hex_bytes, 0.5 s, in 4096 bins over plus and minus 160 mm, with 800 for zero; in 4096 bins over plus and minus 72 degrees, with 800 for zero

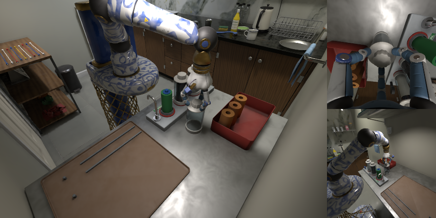R 120 423 503, 0 100 1, -43 -1 90, 55, tips 0 -35 147, 31 17 147, -31 18 147. Base. Camera 582, -3 67 74, 100 4 0

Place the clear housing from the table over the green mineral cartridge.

801801809800800800C5A80089B7FE7727B07FF88C7B1801800800800
